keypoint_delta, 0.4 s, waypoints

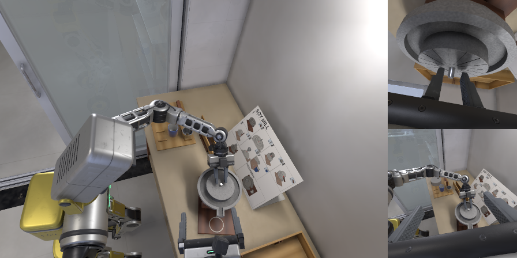R 101 594 163, 3 42 91, 97 -21 7, 110. L 232 1003 434, 11 71 -70, 99 -1 15, 30. Base. Camera 1162, 9 81 57, 99 -11 0

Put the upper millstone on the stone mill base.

R500500500 L490484536510510497429511518 B500500500
